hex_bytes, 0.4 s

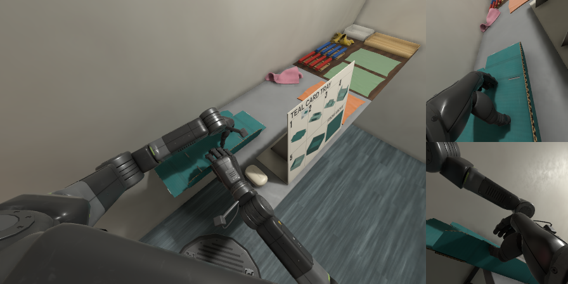R -8 532 311, -41 61 68, -32 -79 52, 29, tips 16 26 124, 21 70 125, 4 70 125, -12 71 122, -28 72 109. L 56 594 473, 1 100 1, -42 1 -91, 82, tips 17 1 125, 21 -96 125, 4 -95 125, -12 -97 122, -28 -95 107. Base. Head 14 52. Camera 1411, 0 80 60, 100 0 0

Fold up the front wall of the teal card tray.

7D973D778800800800B637F87F28068008008008008008008008008008008008008008008008008008002A27F28038098008008007F17E280A800800800800800800800800800800800
